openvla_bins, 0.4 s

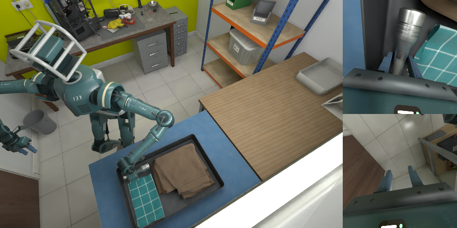R -856 230 968, 9 67 74, 98 -20 6, 44. L -226 359 972, 2 51 86, 44 77 -47, 41. Base. Camera 1021, -4 -54 -84

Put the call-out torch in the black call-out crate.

128 128 128 128 128 128 102 128 126 126 128 128 128 95 128 128 128
